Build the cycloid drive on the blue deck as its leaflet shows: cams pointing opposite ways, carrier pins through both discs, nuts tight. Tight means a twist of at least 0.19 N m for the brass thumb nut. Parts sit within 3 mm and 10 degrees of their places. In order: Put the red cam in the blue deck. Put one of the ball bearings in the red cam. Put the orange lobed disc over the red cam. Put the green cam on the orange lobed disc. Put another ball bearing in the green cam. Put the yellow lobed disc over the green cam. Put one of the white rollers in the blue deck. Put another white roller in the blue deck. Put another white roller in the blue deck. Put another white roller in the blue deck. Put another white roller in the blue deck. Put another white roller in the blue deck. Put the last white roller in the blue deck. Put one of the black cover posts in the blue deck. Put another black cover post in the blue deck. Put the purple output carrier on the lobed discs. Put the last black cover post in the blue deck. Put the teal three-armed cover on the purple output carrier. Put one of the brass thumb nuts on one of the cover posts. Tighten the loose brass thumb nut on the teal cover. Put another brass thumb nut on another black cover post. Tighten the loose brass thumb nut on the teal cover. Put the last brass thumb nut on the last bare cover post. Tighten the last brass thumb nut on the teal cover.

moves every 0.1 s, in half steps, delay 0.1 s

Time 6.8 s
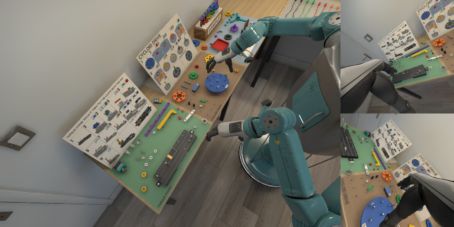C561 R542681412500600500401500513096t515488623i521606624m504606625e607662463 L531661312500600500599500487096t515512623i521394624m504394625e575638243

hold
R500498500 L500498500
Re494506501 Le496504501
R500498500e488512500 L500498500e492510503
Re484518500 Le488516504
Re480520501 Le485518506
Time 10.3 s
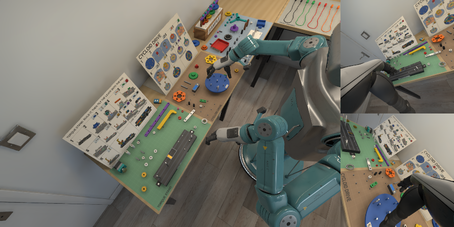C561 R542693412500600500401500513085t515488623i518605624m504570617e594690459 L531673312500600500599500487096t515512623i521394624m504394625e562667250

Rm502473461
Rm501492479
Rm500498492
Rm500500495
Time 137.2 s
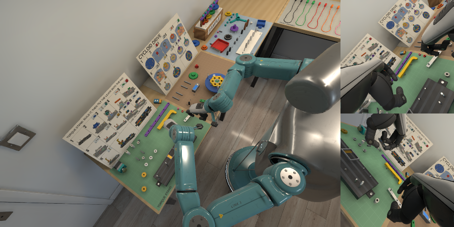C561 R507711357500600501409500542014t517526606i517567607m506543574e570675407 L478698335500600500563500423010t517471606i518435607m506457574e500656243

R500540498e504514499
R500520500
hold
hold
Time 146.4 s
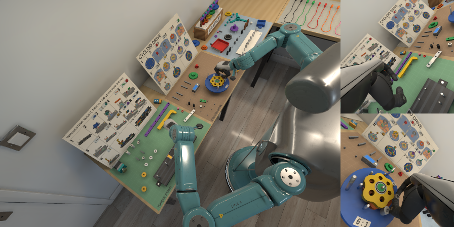C561 R550716432501600508430495571002t518534606i519558608m507545564e630668449 L478698335500600500563500422010t517471606i518435607m506457574e500656243

Rt500501499i500498499
Rt500499500i500501500
hold
Rt500498501i500502500
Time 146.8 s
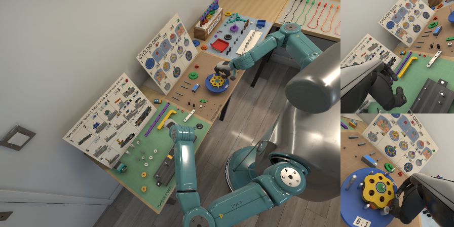C561 R550716432501600508430495571004t518533606i519559608m507545564e630668449 L478698335500600500563500423010t517471606i518435607m506457574e500656243

Rt500497501i500502500
Rt500496500i500504500
Ri500504500m500500502
Rt500499499i499503499m500499505
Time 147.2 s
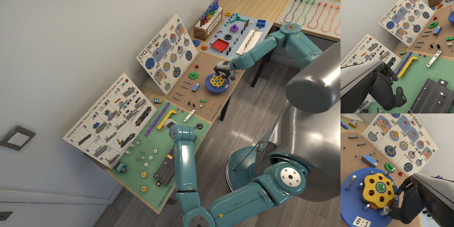C561 R550716432501600508430495571010t518529607i519563608m507545565e630668449 L478698335500600500563500423010t517471606i518435607m506457574e500656243

Ri499502500m500499505
Rm500499504
hold
hold
R500488500 L490502499500496500500t500503500i500497500
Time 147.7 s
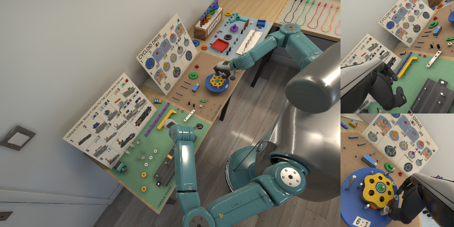C561 R550716432501600508430495571010t518529606i518565608m507543570e630668449 L478698335500600500563500423010t517471606i518435607m506457574e500656243

R500474500 L473502498500490500500
R503452504500496498500m500500501 L449504495500482500500t500502500
R508438511498490498500m500500503 L428508494500476500500
R521440533496472499500 L410510493500470500500
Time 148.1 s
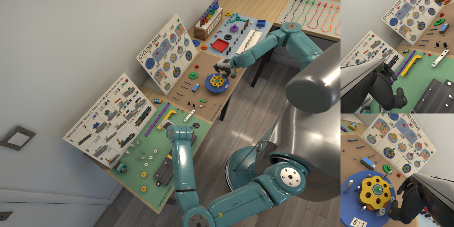C561 R550709433501600507428496569010t518529606i518565608m507543571e632664449 L470698334500600500570500429014t517474606i518432608m506457574e499656245

R534452554492452497500 L400510492500466500500
R542466565492446497500m500500501 L396510491500464500500
R539476561492448499500 L396510491500464502500
R529486544494460501500m500500501 L398512490500464502500e486498546
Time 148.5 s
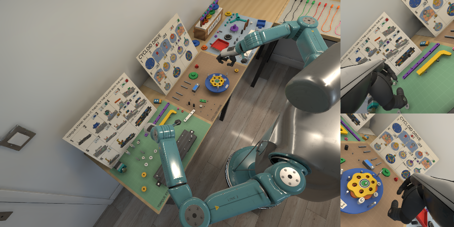C561 R557700443501600503410500543010t518529606i518565608m507543573e651660448 L449701333501600500585499448014t517474606i517432608m506457574e497658253

R516490528496476503500 L402516492500466502500
R508496513498488500500 L412526494500470502500
L428542494500474502500
L457556496500484502500
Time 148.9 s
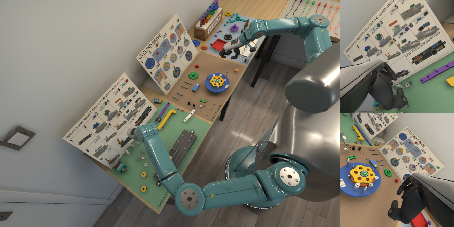C561 R560698448500600500404500528010t518529606i518565608m507543574e655659447 L430705331501600500595499469014t517474606i517432608m506457574e494659264

L482562499
R500500500 L494552499
L498536500
L500518500
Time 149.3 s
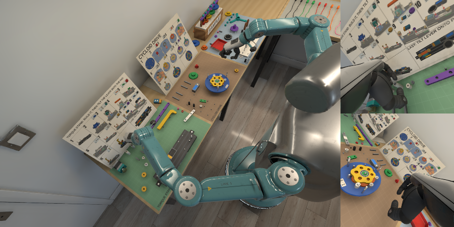C561 R560698448501600500404500528010t518529606i518565608m507543574e655659447 L426716331500600500596500473014t517474606i517432608m506457574e494664266

hold
hold
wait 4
L500502502
L498508502
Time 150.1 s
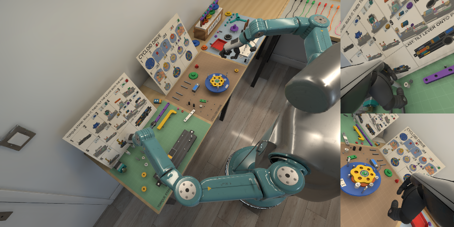C561 R560698448501600500404500528010t518529606i518565608m507543574e655659447 L426718331500600500596500473014t517474606i517432608m506457574e494664266

L497510505
L497510505
L499510504
L498512502
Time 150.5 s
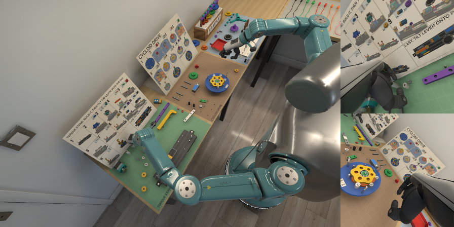C561 R560698448501600500404500528010t518529606i518565608m507543574e655659447 L426720332500600500596500473014t517474606i517432608m506457574e494665267

L496512503
L496512503
L498512502
L498510502
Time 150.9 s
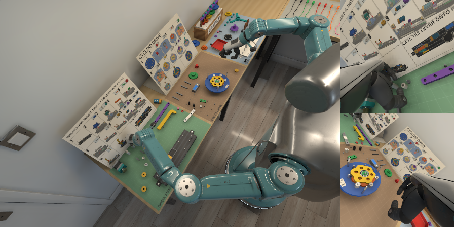C561 R560698448501600500404500528010t518529606i518565608m507543574e655659447 L425722332500600500596500473014t517474606i517432608m506457574e494667269

L496510503
L496512503
L498512502
L500512502
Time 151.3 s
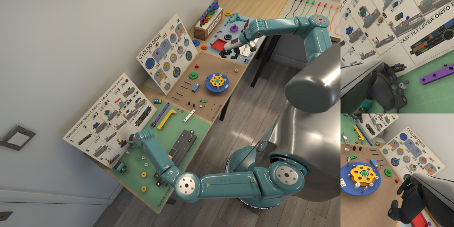C561 R560698448501600500404500528010t518529606i518565608m507543574e655659447 L424725333500600500596500473014t517474606i517432608m506457574e494668270

L500512500
L500512500e499498504
L500512500
L500510502
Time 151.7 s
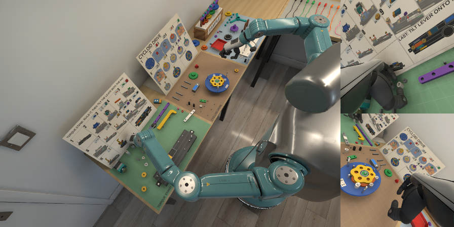C561 R560698448501600500404500528010t518529606i518565608m507543574e655659447 L424727333500600500596500473014t517474606i517432608m506457574e494668270

L500512502
hold
hold
L500502500
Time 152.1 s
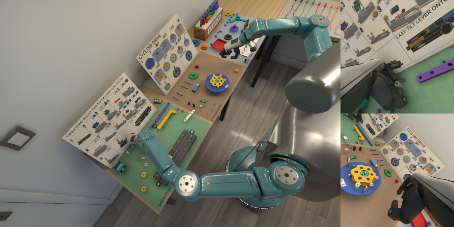C561 R560698448501600500404500528010t518529606i518565608m507543574e655659447 L424729333500600500596500473014t517474606i517432608m506457574e495669271

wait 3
Lt500497500i500503500
Lt500495500i500505500
hold
Li500505500
Li500505500
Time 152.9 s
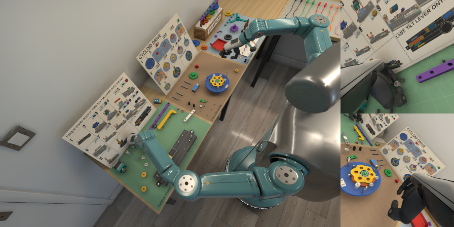C561 R560698448501600500404500528010t518529606i518565608m507543574e655659447 L424729333500600500596500473008t517469606i518437608m506457574e495669271

L500500498498498500500t500499500i500505500
Lt500498500i500505500
L500500500500500500500t500497500i500505500
Lt500500499i500501499
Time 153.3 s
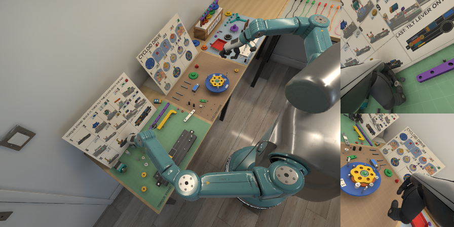C561 R560698448501600500404500528010t518529606i518565608m507543574e655659447 L424729333500600499597500474004t517468607i518442608m506457574e495669271

Lt501498498i501502498m500500498
Lm500500497
Lt501496499i501503499m500500497
Lt500497499m500500497
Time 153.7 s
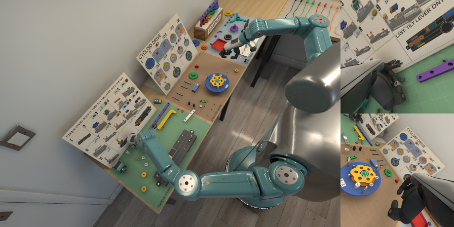C561 R560698448501600500404500528010t518529606i518565608m507543574e655659447 L424729333500600500596500474003t518467606i519442608m507456572e495669271

Li500504498m500500497
Lm500500497
Lm500500497
L500492500
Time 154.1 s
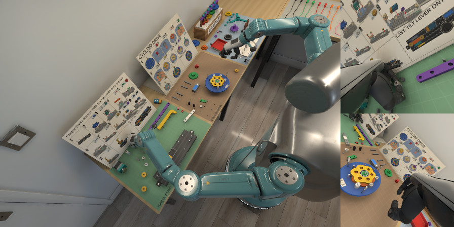C561 R560698448501600500404500528010t518529606i518565608m507543574e655659447 L424729333500600500596500474002t518466606i518442608m507456568e495669271

L500480500m500500497
L500462500
L500444502
L500432502
